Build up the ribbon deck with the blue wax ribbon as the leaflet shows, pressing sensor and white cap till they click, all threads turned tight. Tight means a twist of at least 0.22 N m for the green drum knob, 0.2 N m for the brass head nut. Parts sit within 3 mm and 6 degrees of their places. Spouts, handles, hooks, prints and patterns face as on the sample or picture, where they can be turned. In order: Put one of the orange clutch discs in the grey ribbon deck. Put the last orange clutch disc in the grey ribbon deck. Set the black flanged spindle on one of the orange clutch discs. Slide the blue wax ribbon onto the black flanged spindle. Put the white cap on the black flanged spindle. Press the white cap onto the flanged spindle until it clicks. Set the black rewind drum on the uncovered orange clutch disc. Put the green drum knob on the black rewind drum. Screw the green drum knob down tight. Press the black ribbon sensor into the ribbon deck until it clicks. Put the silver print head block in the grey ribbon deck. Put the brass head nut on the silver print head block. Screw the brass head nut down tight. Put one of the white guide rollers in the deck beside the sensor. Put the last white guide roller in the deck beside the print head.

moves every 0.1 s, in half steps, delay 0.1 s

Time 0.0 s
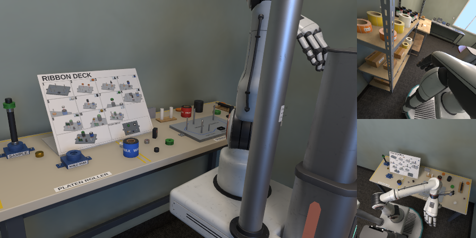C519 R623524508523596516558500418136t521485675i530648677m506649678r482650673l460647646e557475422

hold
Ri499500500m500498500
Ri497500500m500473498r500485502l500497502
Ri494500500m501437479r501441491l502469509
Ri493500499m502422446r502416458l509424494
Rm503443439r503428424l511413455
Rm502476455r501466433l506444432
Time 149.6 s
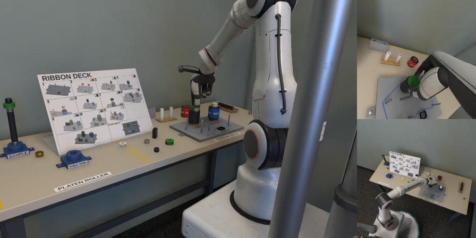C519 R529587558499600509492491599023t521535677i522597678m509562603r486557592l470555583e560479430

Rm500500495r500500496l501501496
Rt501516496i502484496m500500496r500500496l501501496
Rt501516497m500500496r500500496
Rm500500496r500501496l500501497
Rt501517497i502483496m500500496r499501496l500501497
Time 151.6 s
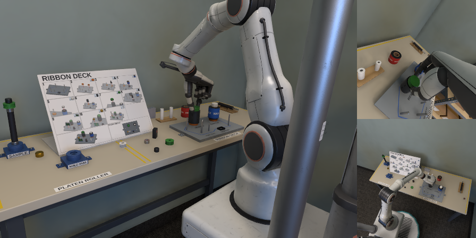C519 R529587558505600507558491581021t516537676i523596678m509564589r485561579l469560572e551483438

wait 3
Rt508523494i502478494
Rt501502500i500498500
Rt500499500i500501500
Rt500499500i500501500
Rt501499500i500501500
Rt501498500i500502500
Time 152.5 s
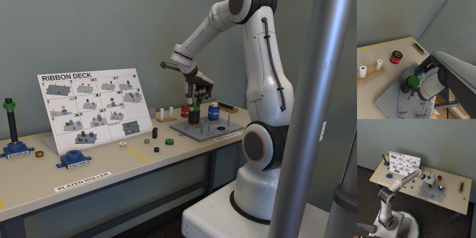C519 R529587558505600508557491581026t517534677i523599679m509564589r485561579l469560572e551483437

Rt503492500i500508500m500499505r500498503l500499502
Rt504490500i499511499m500499508r500497509l501497507
Rt503494500i498506500m500499508r500499507l501498505
Rt502499500i498501500m500500509r500499504l501498507
Ri499498500m500500508r500500503l500500504
hold
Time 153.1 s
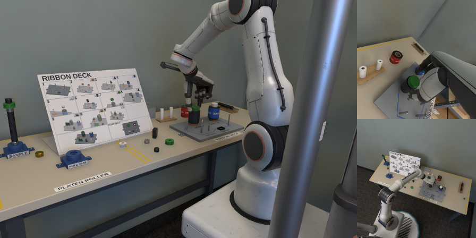C519 R529587558505600508557491581037t521526677i521607678m509562600r486558587l469557580e551483437

Rm500500503r500500503l501500502
Rr500500503l501500502
Rr500500503
R502490498t500501500r500499504l501499502
R502472498t501509499i501491499m500500499r500499501l501499500
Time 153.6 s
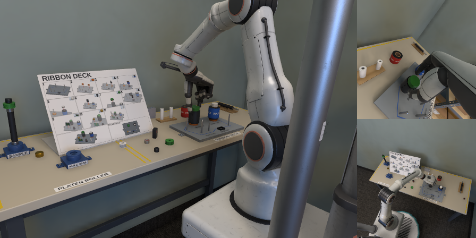C519 R529587558505600508557491581036t521527677i521606678m509562605r486558592l469556584e551483437

R495458495500492500500t500502500i500498500m499500501r500500501l501499501
R486458486500480500500t501507499i501493499m499500500
R479468476498472500500t501519496i502482496m500500497r500501497l500500498
R472478469498468500500t500503500i500497500m500499500r500500501l501500500
R468486468498464500500t499494501i498506501m500500502l500500501
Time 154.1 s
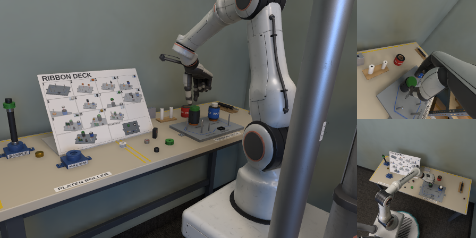C519 R524578554504600508541491591011t522543674i523590676m509562603r486558592l470556583e555479429

R466490468498464502500m500500503
R468494470498464502500i499506501
R470498472498464502500
R470498472498464502500
R470498473496464502500
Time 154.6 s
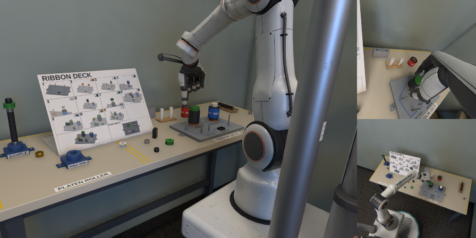C519 R515577546501600507508493599030t521530676i522602678m509562606r486557594l470556585e559477421

R472500473496464501500
R475500475498464500500
R475500477498466502500
R477498479498470502500
R479500480498472502500
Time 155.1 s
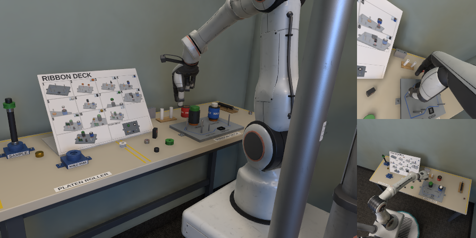C519 R507577539500600506476495597030t521530676i522602678m509562606r486557594l470556585e561476417

R479500480498472502500
R479500480496472502500
R479500480496472501500
R479502480498472500500
R477504481498472500500
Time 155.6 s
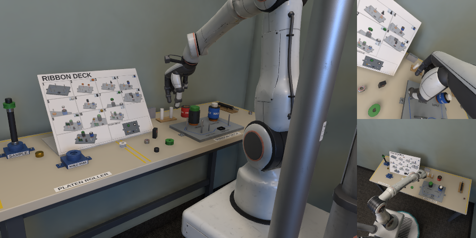C519 R501577534499600504449496586030t521530676i522602678m509562606r486557594l470556585e561476417

R477506479498470500500
R475506477496468501500
R473508475496466501500
R471512475496464502500
R471516475498464502500
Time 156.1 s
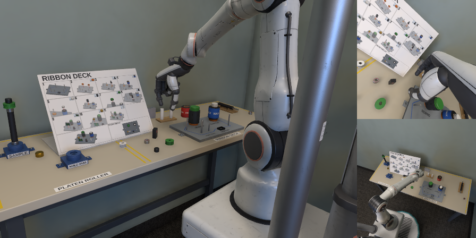C519 R494579528499600502427498568030t521530676i522602678m509562606r486557594l470556585e560476420

R471520475498464500500
R473524475498464500500
R477528479496466501500
R482532482496468501500
R486534488498472500500
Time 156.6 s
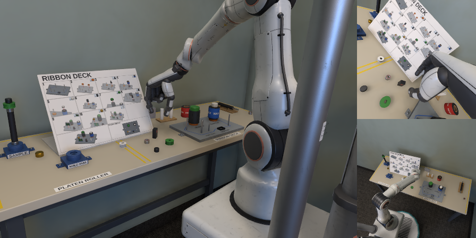C519 R487586522500600501409500541030t521530676i522602678m509562606r486557594l470556585e557478427

R493534493498476500500
R497530494498482500500
R499524496498488502500
R500520498500492502500
R500516500500496500500
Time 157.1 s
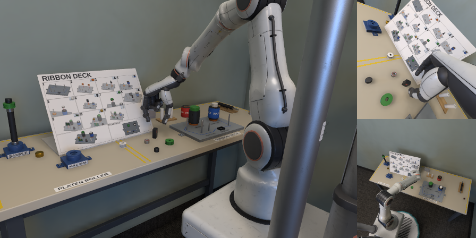C519 R486595521500600500403500525030t521530676i522602678m509562606r486557594l470556585e555481433

hold
hold
hold
R502498498
R501504494t501505500i500494500
R498514488500498500500
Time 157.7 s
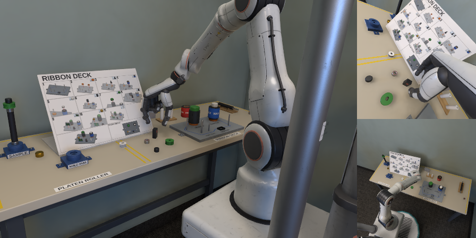C519 R486596521500600500403500525029t521531676i522602678m509562606r486557594l470556585e554481434

R496524486500496500500i500494500
R498532488t500504500
R501532492i500495499r500500499l501500499
R500526498t501514497i502484496m500500497r500500497l501500497
R500516500t500501500i500499500m499500500r500500499l501500500
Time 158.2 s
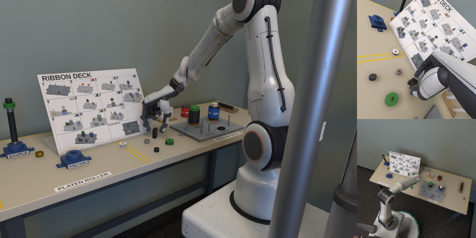C519 R485603519500600500403500524016t522539676i522591677m509562605r486557593l470556584e553482437

Ri499504501m500500501r500500501l500500501
Rm500500502
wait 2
Rt500505500i500495500
hold
Rt500505500i500495500
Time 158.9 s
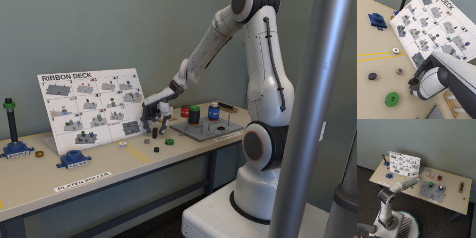C519 R485604519500600500403500524016t522540676i522593678m509562606r486557594l470556585e553482437

Rt500504500i500494500
Rt500503500i500495500
Rt500503500i501494500
Rt500504500i501494500
Ri501494500
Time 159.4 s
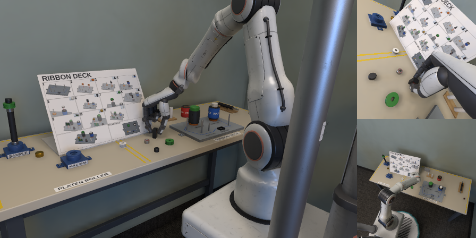C519 R485604519500600500403500524006t522546676i523584678m509562606r486557594l470556585e553482437

Rt499504500i500494500
Rt500502499i500496498m500500499
Rt500509497i501490496m500500496r500500497l501500497
Rt502516495i503485494m500499495r500500496l501500496
Rt502518494i503484494m500500495r500500496
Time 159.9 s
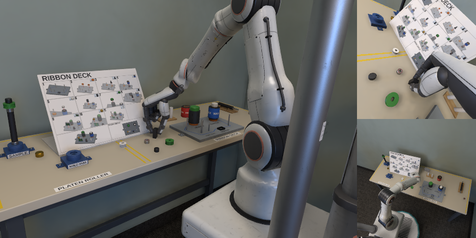C519 R485604519500600500403500524002t521547676i523580678m509562603r486557592l470556583e553482437

Rt502517495m500500495r500500496l501501496
Rm500500495r500500496l501501496
Rm500500496r500501496
Rm500500496r500501496l500501497
R502488500m500500496r500501496l500501497
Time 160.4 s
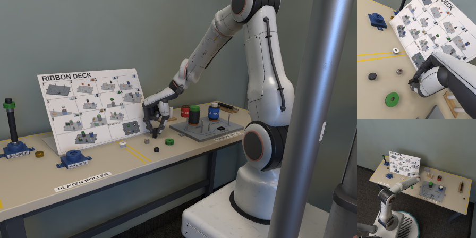C519 R485604519500600500403500524001t521549676i523580678m509562596r486557586l470557578e553482437

R502470500500502500500
R506446499502506498500m500500496r500501496l500501497
R512424500502510498500
R523410507503512496500m500501497r499502498l500501498
R540406513503514494500
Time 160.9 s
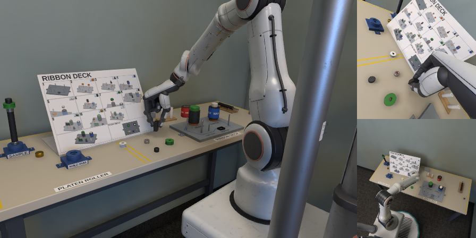C519 R488589520502600502405501530001t521549676i523580678m509562590r486559581l469559573e557479428

R557414519501518494500m500502498r499502499l500501499
R574428525501520494500
R587446531503520492500
R595462536503520490500
R602476538501522490500
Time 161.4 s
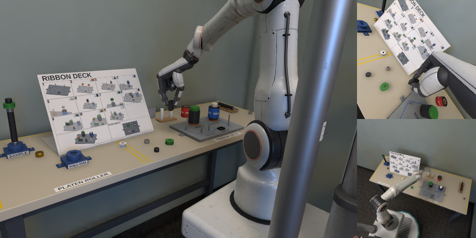C519 R505572526507600503411505545002t521549676i523580678m509564589r486560580l469560572e563476419

R602488538501522490500
R602498538503522490500
R602506540503522490500
R602514540501522490500
R602524538501520490500
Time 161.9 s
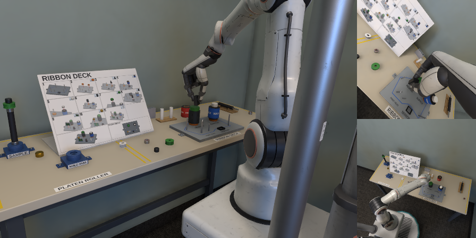C519 R533571536515599502423510562002t521549676i523580678m509564589r486560580l469560572e565476420

R595536534503520490500
R583552532503518490500
R566562526501516492500t503517495r500501499
R547566518501512492500
R530564510501510494500
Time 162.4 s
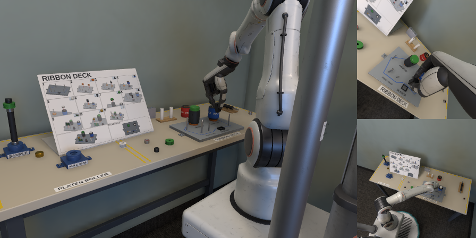C519 R555583545521598499435515575002t522549676i523580678m509564589r486561580l469560572e567478428

R515558504501508496500
R506546501501506496500
R502534500
R502520500
hold
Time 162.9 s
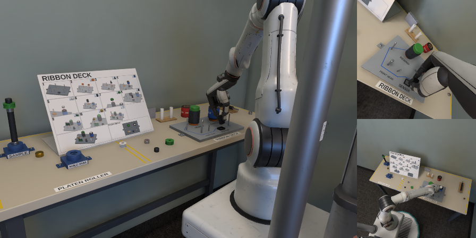C519 R558596546524597498440517578002t522549676i523580678m509564589r486561579l469560572e567479433

hold
R500498498
hold
hold
R500500498500502500500
R498504498
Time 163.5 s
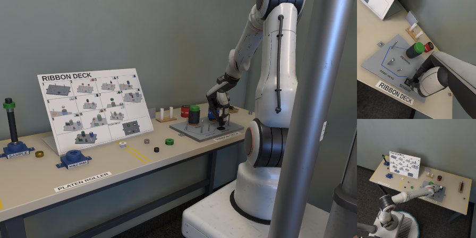C519 R559597546524597498440517578002t522549676i523580678m509564589r486561579l469560572e567479433

R498508498500502500500
R500510498
R500508498
R500508498
R500506498
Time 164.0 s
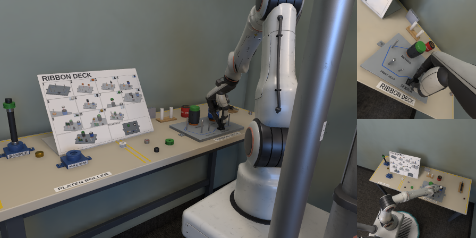C519 R558599546524597497441517579002t522549676i523580678m509564589r486561579l469560572e567480434

hold
R500498498
hold
hold
hold
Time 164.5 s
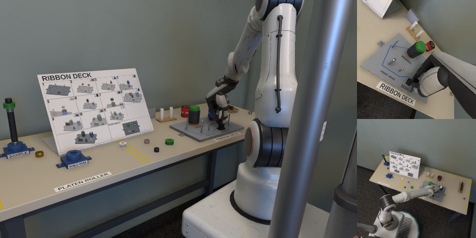C519 R558599546524597497441517579002t522549676i523580678m509564589r486561579l469560572e567480434

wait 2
R497498494
R493496493
R491498495
R492498499
R496500501501500506500
R500500500504500514500
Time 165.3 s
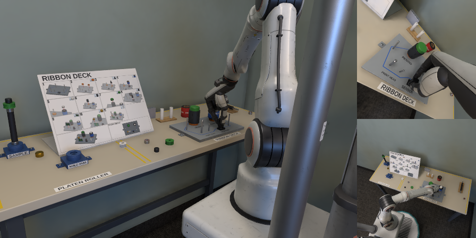C519 R557599545524597498441516579002t522549676i523580678m509564589r486561579l469560572e566480433

R510500497505500522500t504517495i502485495
R514500496505500528500
R516502498506500530500
R514504498505500526500
R512506498504500518500
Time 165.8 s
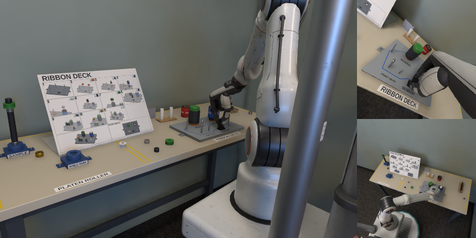C519 R559600545501600503439498579002t522549676i523580678m509564589r486561579l469560572e571480434

R510506499503500510500
hold
hold
hold
R500502498t504528490i505473489m500499502r500500501l501499501
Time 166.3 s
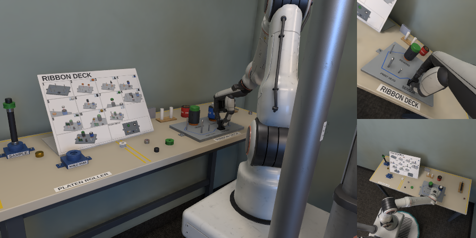C519 R560600545496600504439494579002t523549676i523580678m509564589r486561579l469560572e572480434

R500506498t505542481i508460479
R500510498t506543480i508458477m500500501
R498514498t506543480i507456477r499500499
R500518498i508457477l500501499
R500522498m500500499
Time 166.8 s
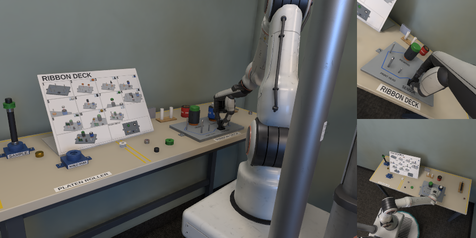C519 R560601545496600504439494579000t522550676i523580678m509564590r486561580l469559573e572480435

R498526498t505542480i509456477r500501499
R498528498
R498532498
R498536498
R498500500
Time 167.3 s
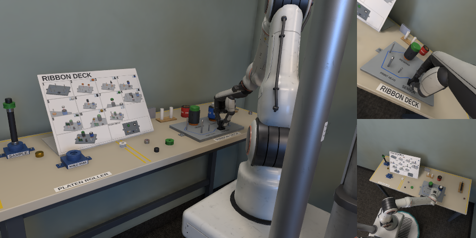C519 R560601545496600505439494579000t522550675i523580678m509564589r486561579l469560572e572481436

hold
hold
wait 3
R498498496
R498496496
hold
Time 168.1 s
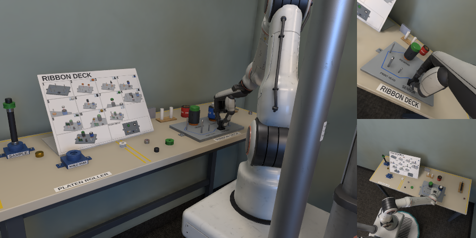C519 R560601545496600504439494579001t522550676i523580678m509564589r486561579l469560572e572480435

hold
Rt502523492i504477491
Rt500501500i500499500
Rt500499500i500501500
Rt500499500i500501500
Rt501499499i500501499
Rt501498499i500502499
Rt501492500i499510499m500499506r500498505l501498504
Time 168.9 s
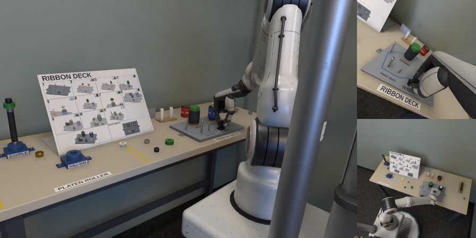C519 R560601545496600504439495579006t522546675i523582678m509564589r486561579l469560572e572480435

R500496498t500486501i499517500l500498504
R500478498t500485501i499518500m499498511r500497510l501497508
R498454500t499491501m499500506r500499506l500499505
R489430505496500502500m499502506r500500505l500500504
R473418511495500505500m500500503r500500503l501500502
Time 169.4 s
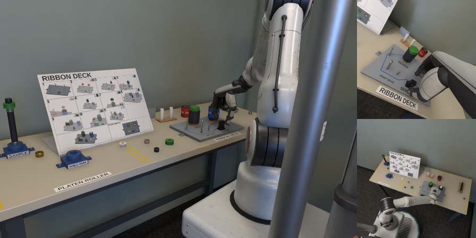C519 R558592546496600504439495579031t521530677i522602677m509563600r486558589l469557580e571479431

R448426523493500507500i500500501m500500503r500500503l501500502
R428438535491500509500m500500503r500500503l501500502
R411456544489500509500m500500503r500499502l500500502
R407470546489500511500r500499502
R403482547490500513500m500499502l501499501
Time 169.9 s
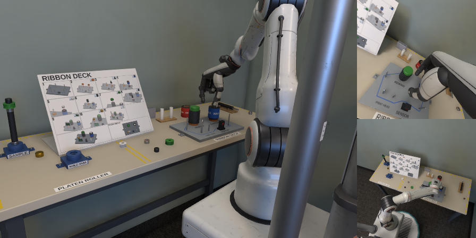C519 R536577557487599493440497580031t521531677i522603678m509562605r486557593l469557583e568481437

R401488547490500513500l501499501
R401494547492500513500l501499501
R403496547492500513500
R403498547492502515500
R403502547492502515500
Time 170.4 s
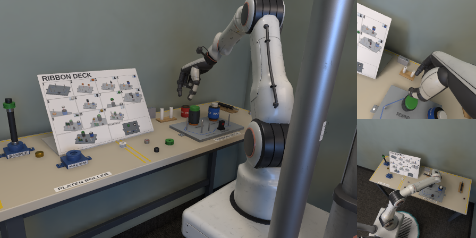C519 R511575568478596484440500580030t521531677i522603678m509562606r486557594l470555584e561491455

R401506547492500515500
R403512547492500513500
R405520546492500513500
R414526541494502513500
R430536535495502511500
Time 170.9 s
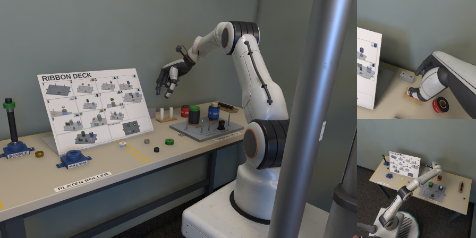C519 R485580580468591474440502580030t521531677i522603678m509562606r486557594l470555584e551509473

R443542527497500510500
R462546519499502508500
R479544511499502506500
R493534505
R498526502
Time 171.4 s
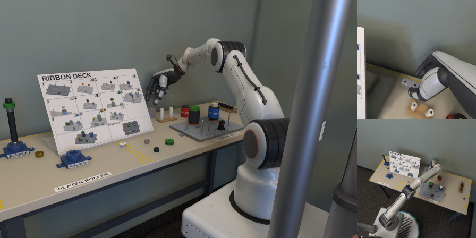C519 R475591585464589471440501580030t521531677i522603678m509562606r486557594l470555584e547521480

R500512500
hold
R502496498500500502500
hold
R502498498
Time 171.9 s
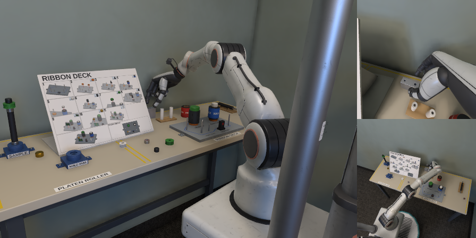C519 R475593585463588471440501580030t521531677i522603678m509562606r486557594l470555584e548522480

R499500496t500504500i499496500
R491506491500502500500t500506500i499494500
R484516484i500494500
R486526484502502500500t501511498i502488498m500500498r500500498l500500499
R493530489t500501500i500498500m500501500r500500499l500500501
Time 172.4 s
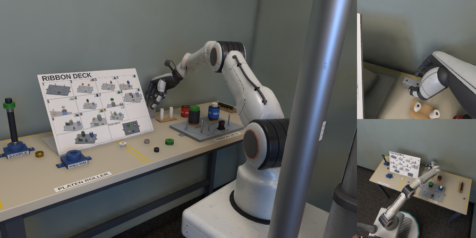C519 R472597583462588472441500580020t522538677i522596678m509561605r486557594l470555584e547520479

R495526495i499500500r500500501
R498520496m500500501r500500501l500500501
R499510496
R502502498
hold
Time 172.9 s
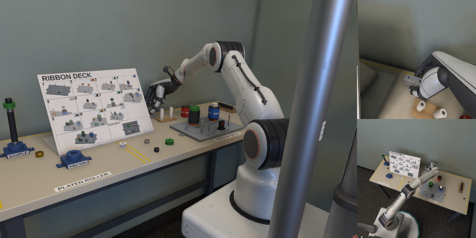C519 R472602583462588472441500581020t521537677i521596678m509562605r486557594l469555585e546520479

hold
Rt500504500i500496500
Rt500507500i500494500
Ri500494500
Rt500505500i500493500
Rt500505500i501493500
Rt500500499i501493500
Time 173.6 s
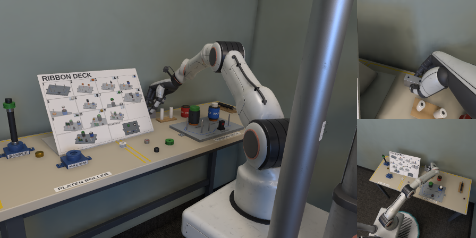C519 R472602583462588472441500581010t522544677i522589679m509562605r486557594l469555585e546520479

Rt500508498i501490497m500500499r500500498l501500498
Rt501518494i502482493m500500496r500500496l501501496
Rt503528491i504477490m500500495r500500496
Rm500500495r500500496l501501496
Ri504477492m500500495r500500496l501501496
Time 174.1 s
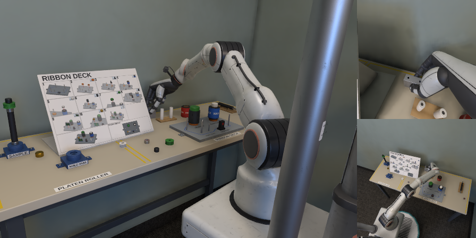C519 R472602583462588472441500581008t521545676i522586678m509562601r486557590l470556581e546520479

Rm500500496r500500496
Rm500500496r500501496l500501497
Rt503525492i504476491m500500496r500501496l500501497
hold
R500494498m500500496r500501496l500501497
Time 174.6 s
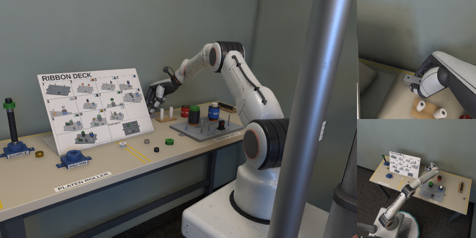C519 R472602583462588472441500581007t521545676i523586678m509562595r486558584l470558576e546520479

Rm500500496l500501497
hold
R501496496m500501497r499502498
hold
hold
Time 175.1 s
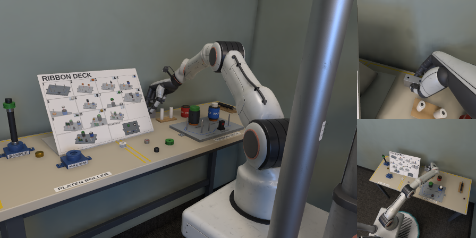C519 R472601582462588472441500581008t521545676i523586678m509563590r486559580l469559573e546520479

R502480498500506500500
R502464498500512500500
R503452494500518500500
R507450491500526500500
R510446487500532500500
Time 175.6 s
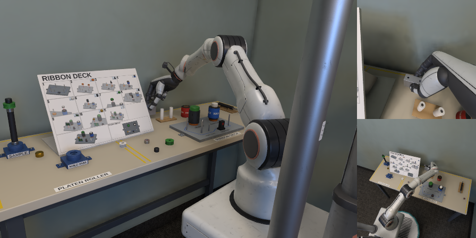C519 R472594582459588476450500587008t521545676i523586678m509563589r486560580l469559573e547511473

R514446484500536500500
R518452484500536498500
R520456481500536498500
R520462479500534498500
R520468479500532498500
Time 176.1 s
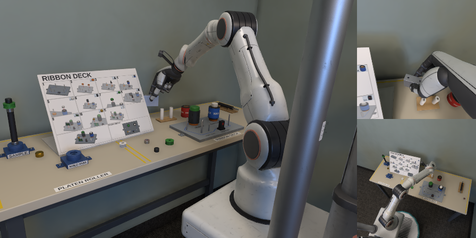C519 R476582579453588491482500598008t521545676i523586678m509563589r486560580l469559573e549495457

R520474481502528498500t504525492m500501500r500501499
R520478481500526498500
R518480484500524498500
R516482486500522498500
R516486486500520498500
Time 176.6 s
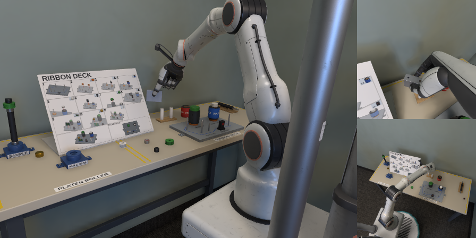C519 R481575575453588505510500599008t522545676i523586678m509564589r486561579l469559572e550487447

R518488486500520498500
R518488484500520498500
R518488484500522498500
R518490484498522498500
R520490483498524498500
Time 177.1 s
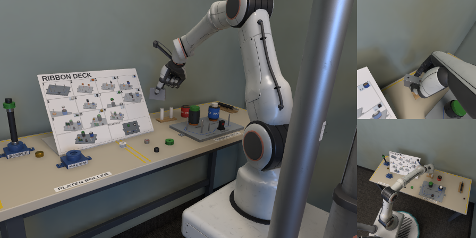C519 R486573572454588513528500596008t522545676i523586678m509564589r486561579l469559572e551484440

R522490481500526498500
R524488479500530498500
R528490478500534498500
R529490476500536498500
R529492476500536498500
